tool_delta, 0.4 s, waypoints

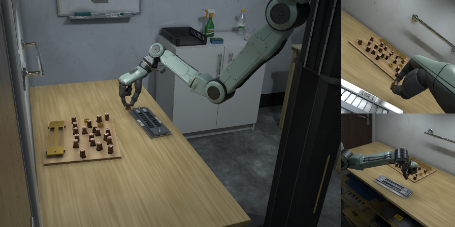R -158 687 1523, -8 99 -10, -92 -11 -37, 1, tips 19 42 149, 21 72 150, 8 53 81, -13 49 72. Base. Camera 774, 2 43 90, 100 -4 0

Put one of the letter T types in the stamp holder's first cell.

R483439515493508503499t501508498i501493498m500500496r500502496
